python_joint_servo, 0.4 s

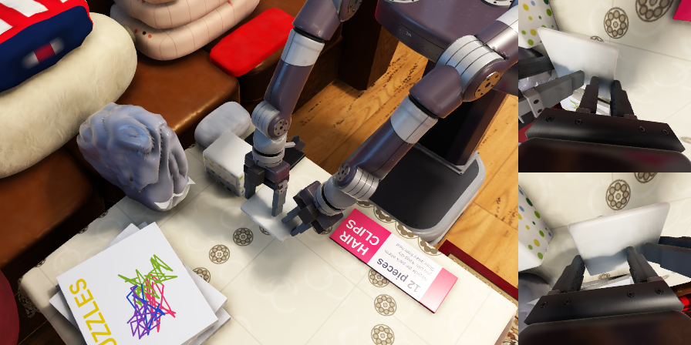R joints -3 62 29 51 19 23 -14, 610 -129 110, 26 14 -96, -3 99 14, 74. L joints -16 66 31 44 53 22 -35, 610 -38 111, 31 -41 -86, 13 91 -38, 24. Torso joints 574. Camera 1032 267 1049, -41 -40 -82, -68 73 -1
right.servo_j([-0.058, 1.079, 0.508, 0.898, 0.329, 0.401, -0.242])
right.gripper.move(0.074)
left.servo_j([-0.278, 1.155, 0.535, 0.761, 0.926, 0.389, -0.611])
left.gripper.move(0.024)
torso.move(0.574)

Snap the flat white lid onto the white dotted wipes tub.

right.servo_j([0.082, 0.903, 0.604, 0.983, 0.463, 0.447, -0.511])
right.gripper.move(0.070)
left.servo_j([-0.422, 1.089, 0.463, 0.874, 0.837, 0.332, -0.392])
left.gripper.move(0.021)
